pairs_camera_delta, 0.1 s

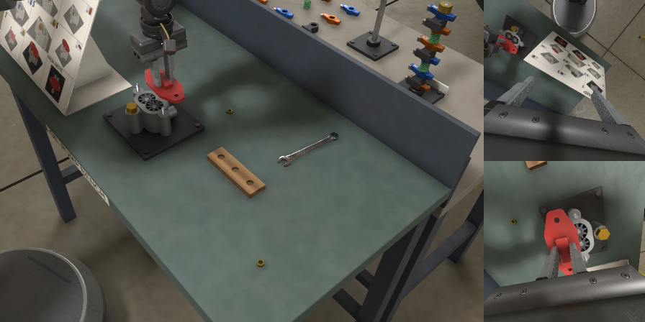R -179 -189 1122, -2 69 72, -80 42 -42, 21. L -446 -539 1005, -2 70 72, -86 -38 34, 110. Base. Camera 803, 2 -70 -72

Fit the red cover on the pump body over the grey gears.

R: position x=-8 y=-2 z=-2 rotation rx=+0.1 ry=-2.1 rz=-2.1 grip=-10 | L: position x=+0 y=+0 z=-1 rotation rx=+0.0 ry=+0.1 rz=+0.0 | base forward=+0 left=+0 turn_left=+0.0
